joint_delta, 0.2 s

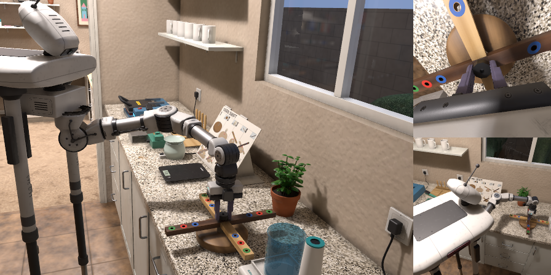R joints -26 102 100 72 75 85 -161, 854 -103 972, 0 0 -100, 89 45 0, 31. Torso joints 670. Base. Camera 1038 -1188 1626, -22 92 -33, 97 24 4

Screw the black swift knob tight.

R500499499498501501511469 B500500500
